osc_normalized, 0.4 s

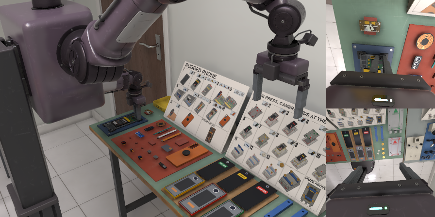R 426 -446 453, 0 0 -100, 0 -100 0, 110. L 496 406 28, 0 0 -100, 0 -100 0, 12. Base. Camera -194 -896 838, 48 74 -47, 82 -57 -6

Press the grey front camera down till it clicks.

[0.000, 0.000, 0.000, 0.000, 0.000, 0.000, -1.00, 0.002, -0.002, 0.035, 0.000, 0.000, 0.000, 0.79, 0.000, 0.000, 0.000]
